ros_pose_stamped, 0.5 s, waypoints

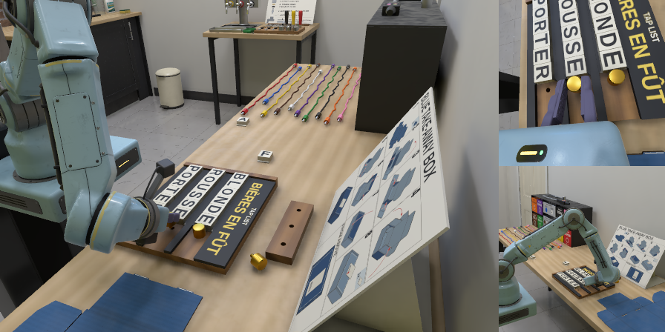R 508 -104 55, -1 82 -58, 100 1 0, 22. Base. Camera 869 -551 473, -35 80 -49, 93 38 -4
pose: {position: {x: 0.5081, y: -0.1044, z: 0.0550}, orientation: {x: -0.627, y: -0.629, z: -0.323, w: 0.327}}
gripper: {position: 0.0219}
base: {forward: 0.0000, left: 0.0000, turn_left: 0.000}

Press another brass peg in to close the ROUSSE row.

pose: {position: {x: 0.5087, y: -0.1004, z: 0.0465}, orientation: {x: -0.627, y: -0.629, z: -0.323, w: 0.327}}
gripper: {position: 0.0000}
base: {forward: 0.0000, left: 0.0002, turn_left: 0.000}
